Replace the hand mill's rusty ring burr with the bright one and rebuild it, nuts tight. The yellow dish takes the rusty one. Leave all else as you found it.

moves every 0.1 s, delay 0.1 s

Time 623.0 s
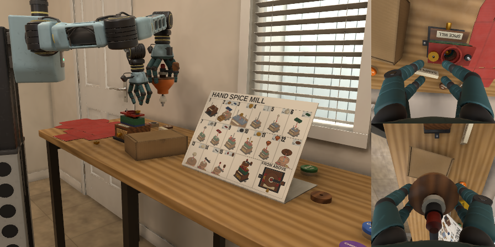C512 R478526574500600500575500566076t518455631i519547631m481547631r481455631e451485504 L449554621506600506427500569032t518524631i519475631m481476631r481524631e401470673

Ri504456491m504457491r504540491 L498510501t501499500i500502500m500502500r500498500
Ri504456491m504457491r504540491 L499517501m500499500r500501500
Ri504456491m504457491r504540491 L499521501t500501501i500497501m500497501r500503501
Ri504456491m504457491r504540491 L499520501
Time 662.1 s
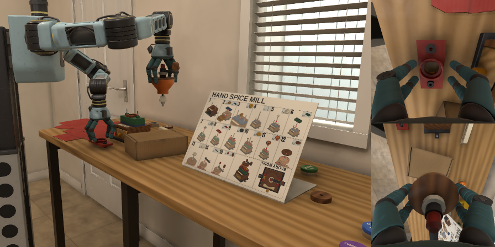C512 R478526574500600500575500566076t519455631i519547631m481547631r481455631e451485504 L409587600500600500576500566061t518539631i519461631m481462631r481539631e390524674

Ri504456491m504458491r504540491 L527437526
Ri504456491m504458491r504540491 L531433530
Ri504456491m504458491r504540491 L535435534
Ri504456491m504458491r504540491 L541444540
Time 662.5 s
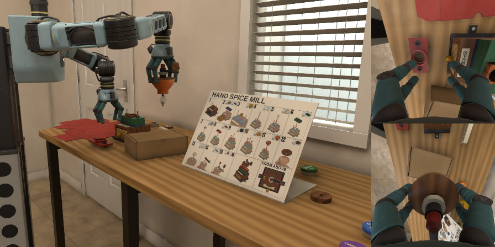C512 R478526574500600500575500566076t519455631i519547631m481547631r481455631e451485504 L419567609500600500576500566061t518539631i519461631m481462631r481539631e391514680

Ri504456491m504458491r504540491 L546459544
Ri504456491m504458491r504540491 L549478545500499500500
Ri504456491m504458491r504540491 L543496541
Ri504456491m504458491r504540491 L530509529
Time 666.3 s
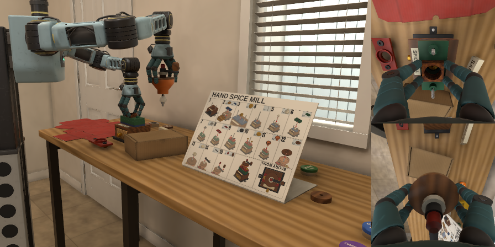C512 R478526574500600500575500566076t519455631i519547631m481547631r481455631e451485504 L439567627500600500575500566038t518527630i519472631m481473631r481527631e388510685

Ri505456491m505458491r505540491 L501449515
Ri505456491m505458491r505540491 L502445529500498501500
Ri505456491m505458491r505540491 L505447546500498501500
Ri505456491m505458491r505540491 L506451558500498500500
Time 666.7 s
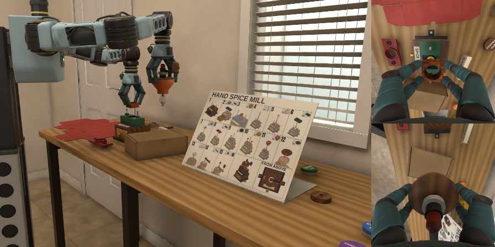C512 R478526574500600500575500566076t519455631i519547631m481547631r481455631e451485504 L439552632500600500574500567038t518527630i519472631m481473631r481527631e386503689

Ri505456491m505458491r505540491 L507454566500498500500
Ri505456491m505458491r505540491 L507456568500498500500
Ri505456491m505458491r505540491 L508456568500498500500
Ri505456491m505458491r505540491 L508456568501498500500
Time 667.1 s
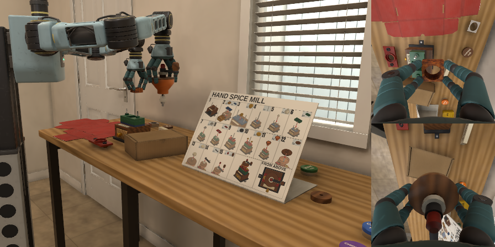C512 R478526574500600500575500566076t519455631i519547631m481547631r481455631e451485504 L442538652500600499573500569038t518527630i519472631m481473631r481527631e379496695

Ri505456491m505458491r505540491 L508456568501498500500
Ri505456491m505458491r505540491 L507457566501498500500e493477505
Ri505456491m505458491r505540491e500500501 L506460562501498500500e495474503
Ri505456491m505458491r505540491 L505465554e497476501
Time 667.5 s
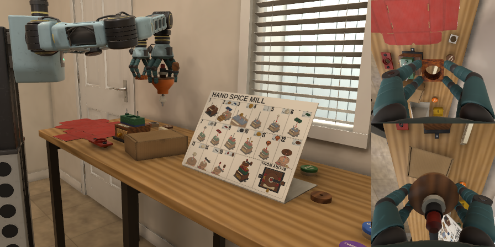C512 R478526574500600500575500566076t519455631i519547631m481547631r481455631e451485504 L446524674500600499571501570038t518527630i519472631m481473631r481527631e375489697

Ri505456491m505458491r505540491 L504474541e501482499
Ri505456491m505458491r505540491 L502482527501499500500e503487498
Ri505456491m505458491r505540491 L501490514e503492498
Ri505456491m505458491r505540491
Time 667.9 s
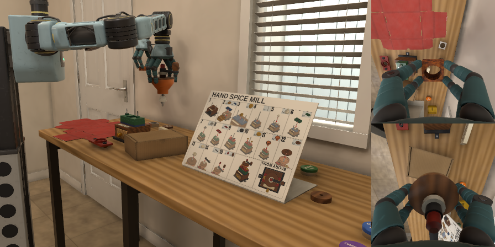C512 R478526574500600500575500566076t519455631i519547631m481547631r481455631e451486504 L447516687499600499570501571038t518527630i519472631m481473631r481527631e375484697

Ri505456491m505458491r505540491
Ri505456491m505458491r505540491
Ri505456491m505458491r505540491
Ri505456491m505458491r505540491
Ri505456491m505458491r505540491
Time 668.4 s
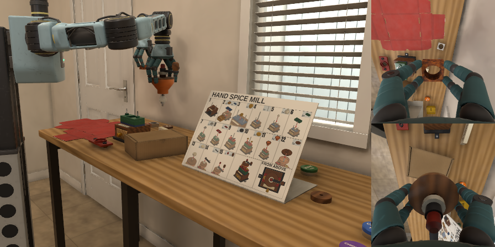C512 R478526574500600500575500566076t519455631i519547631m481547631r481455631e451486504 L448516687500600500570500571038t518527630i519472631m481473631r481527631e375484697

Ri505456491m505458491r505540491
Ri505456491m505458491r505540491 L498499498
Ri505456491m505458491r505540491
Ri505456491m505458491r505540491 L498498498
Ri505456491m505458491r505540491
Ri505456491m505458491r505540491
Ri505456491m505458491r505540491
Ri505456491m505458491r505540491
Ri505456491m505458491r505540491 B500497500
Ri505456491m505458491r505540491 B499490500
Ri505456491m505458491r505540491 B499481500
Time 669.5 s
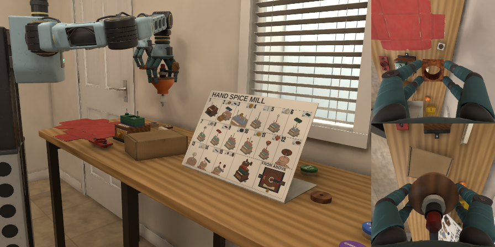C512 R478526574500600500575500566076t519455631i519547631m481547631r481455631e451486502 L448516687500600500570500571038t518527630i519472631m481473631r481527631e375484695

Ri505456491m505458491r505540491 B498472500
Ri505456491m505458491r505540491 L500497493 B498464500
Ri505456491m505458491r505540491 B497457500
Ri505456491m505458491r505540491 B497450500
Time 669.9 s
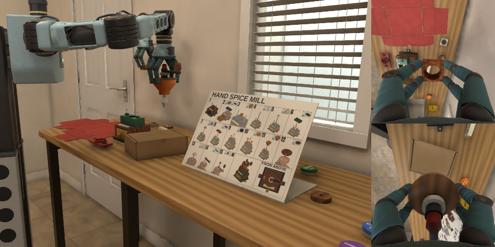C512 R481526562500600500575500566076t519455631i519547631m481547631r481455631e455486488 L451516675500600500570500571038t518527630i519472631m481473631r481527631e379484681

Ri505456491m505458491r505540491 B496445499
Ri505456491m505458491r505540491 B496440499
Ri505456491m505458491r505540491 B496436500
Ri505456491m505458491r505540491 B496433500
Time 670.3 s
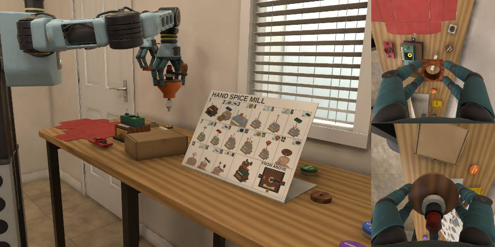C512 R487526539500600500575500566076t519455631i519547631m481547631r481455631e461486465 L457516652500600500570500571038t518527630i519472631m481473631r481527631e386484658

Ri505456491m505458491r505540491 B495432500
Ri505456491m505458491r505540491 B495432499
Ri505456491m505458491r505540491 B495432500
Ri505456491m505458491r505540491 B496434500
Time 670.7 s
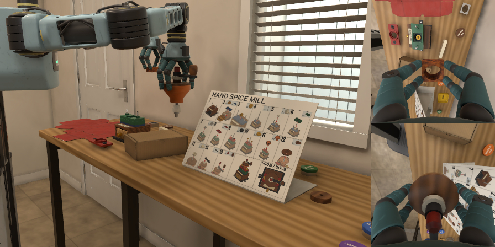C512 R494526511500600500575500566076t519455631i519547631m481547631r481455631e468486437 L465516623499600500570500571038t518527630i519472631m481473631r481527631e393484630

Ri505457491m505458491r505540491 B496437500
Ri505456491m505458491r505540491 B496441499
Ri505456491m505458491r505540491 B496446500
Ri505456491m505458491r505540491 B497452500
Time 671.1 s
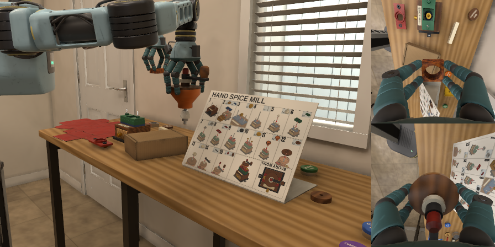C512 R501526485500600500575500566076t519455631i519547631m481547631r481455631e474486413 L471516598499600500570500571038t518527630i519472631m481473631r481527631e399484605

Rt499529497i505456491m505458491r505540491 B498458500
Ri505456491m505458491r505540491 B498466500
Ri505457491m505458491r505540491 B498474500
Ri505457491m505458491r505540491 B499483500
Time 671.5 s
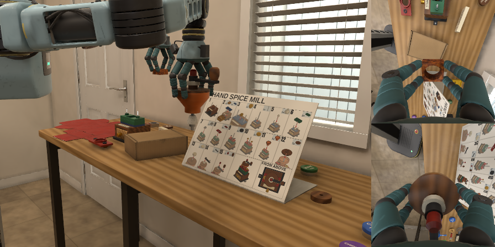C512 R506526469500600500575500566076t519455631i519547631m481547631r481455631e478486398 L476515581499600500570500571038t518527630i519472631m481473631r481527631e403484591

Ri505457491m505458491r505540491 B500491500
Ri505456491m505458491r505540491 B502494500
Ri505456491m505458491r505540491 B506486500
Ri505457491m505458491r505540491 B512472500
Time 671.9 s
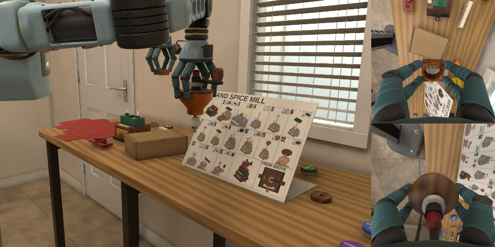C512 R507525466500600500575500566076t519455631i519547631m481547631r481455631e480486394 L477516579500600500570500571038t518527630i519472631m481473631r481527631e405484587

Ri505457491m505458491r505540491 B517458500
Ri505456491m505458491r505540491 L505497489501500500500 B521449500
Ri505456491m505458491r505540491 B523444500
Ri505456491m505458491r505540491 B524443500
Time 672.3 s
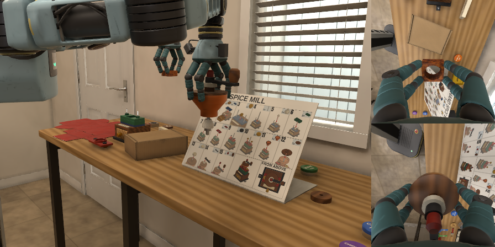C512 R520526450500600500575500566076t519455631i519547631m481547631r481455631e494486378 L490516563500600500570500571038t518527630i519472631m481473631r481527631e420484571

Ri505457491m505458491r505540491 B523446501
Ri505457491m505458491r505540491 B520453501
Ri505457491m505458491r505540491 B516463501
Ri505456491m505458491r505540491 B510475500
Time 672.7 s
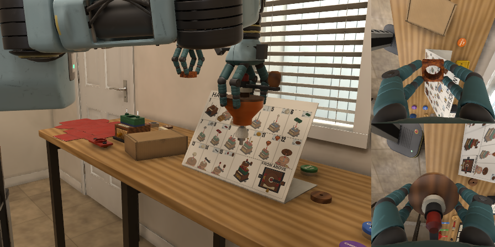C512 R536526433500600500575500566076t519455631i519547631m481547631r481455631e509486362 L506516546500600500570500571038t518527630i519472631m481473631r481527631e433484555

Ri505456491m505458491r505540491 B505488500
Ri505456491m505458491r505540491 B504497500
Ri505457491m505458491r505540491 B510500500
Ri505457491m505458491r505540491 B519500500
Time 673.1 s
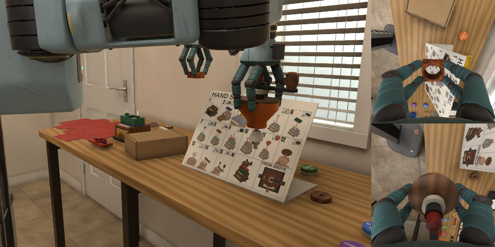C512 R539525429500600500575500566076t519455631i519547631m481547631r481455631e513485360 L509515542500600500570500571038t518527630i519472631m481473631r481527631e437484553

Ri505457491m505458491r505540491 B527498500
Ri505456491m505458491r505540491 B534497500
Ri505456491m505458491r505540491 B541496499
Ri505456491m505458491r505540491 B546496499
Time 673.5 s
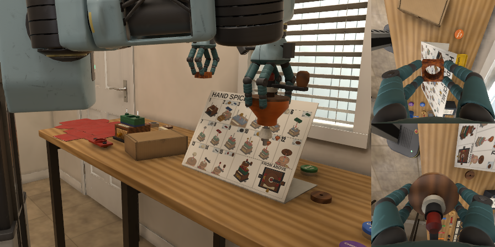C512 R551526433500600500575500566076t519455631i519547631m481547631r481455631e526486363 L521516546500600500570500571038t518527630i519472631m481473631r481527631e451484556

Ri505457491m505458491r505540491 B549496500
Ri505457491m505458491r505540491 B551497500
Ri505457491m505458491r505540491 B552497500
Ri505456491m505458491r505540491 B552496500
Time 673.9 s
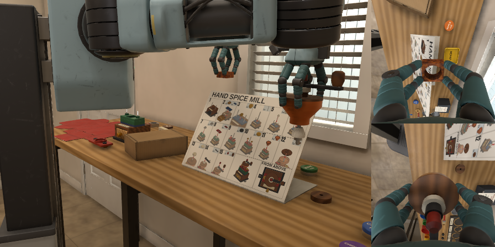C512 R571526438500600500575500566076t519455631i519547631m481547631r481455631e546486368 L541516551500600500570500571038t518527630i519472631m481473631r481527631e471484561

Ri505456491m505458491r505540491 B550496500
Ri505456491m505458491r505540491 B546496500
Ri505457491m505458491r505540491 B542497500
Ri505457491m505458491r505540491 B536497500
